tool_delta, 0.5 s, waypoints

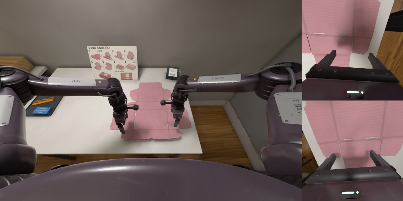R 155 624 304, 0 99 -12, -1 12 99, 110. L -167 608 251, 0 98 -20, 1 -20 -98, 104. Base. Head 0 54. Camera 689, 0 81 58, 100 0 0

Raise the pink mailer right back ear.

R498610516490500500500 L500498501500500500482
